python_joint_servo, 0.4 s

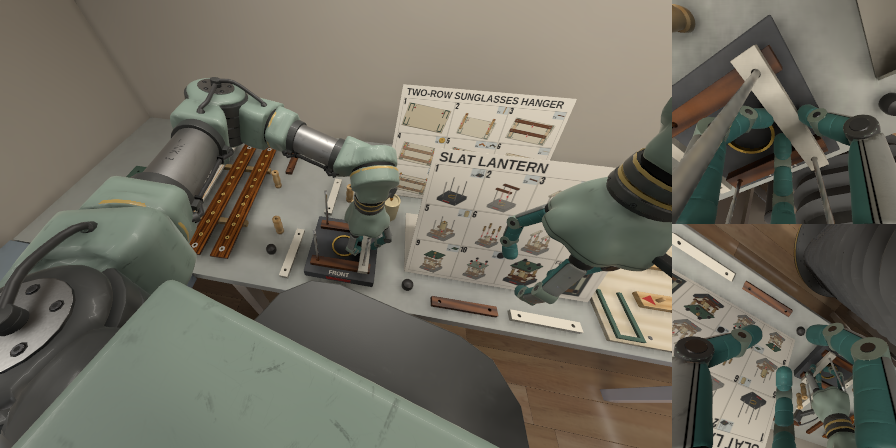R joints 104 39 -76 133 -109 122 127, 331 -151 1070, 0 0 -100, -30 96 0, 48, tips 0 -32 147, 28 16 147, -28 16 147. L joints 86 30 -101 119 -129 95 -15, 407 100 857, 1 -1 -100, 23 -97 2, 25, tips 0 24 147, 16 -11 145, -15 -10 145. Torso joints 352. Base. Head 24 54. Camera 92 30 1377, 53 24 -81, 41 -91 0
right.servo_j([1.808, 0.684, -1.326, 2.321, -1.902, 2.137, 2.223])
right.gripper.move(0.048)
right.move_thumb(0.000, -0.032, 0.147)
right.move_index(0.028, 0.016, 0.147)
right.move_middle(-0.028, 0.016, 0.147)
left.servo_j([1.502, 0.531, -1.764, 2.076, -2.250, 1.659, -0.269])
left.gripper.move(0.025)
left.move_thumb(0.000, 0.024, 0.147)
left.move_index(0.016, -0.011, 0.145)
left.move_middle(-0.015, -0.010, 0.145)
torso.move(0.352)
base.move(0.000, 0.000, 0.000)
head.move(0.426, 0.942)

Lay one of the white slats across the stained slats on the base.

right.servo_j([1.808, 0.684, -1.325, 2.322, -1.902, 2.137, 2.224])
right.move_thumb(0.000, -0.033, 0.147)
left.servo_j([1.622, 0.527, -1.710, 2.095, -2.134, 1.747, -0.308])
left.gripper.move(0.032)
left.move_thumb(0.000, 0.028, 0.147)
left.move_index(0.020, -0.013, 0.146)
left.move_middle(-0.019, -0.013, 0.145)
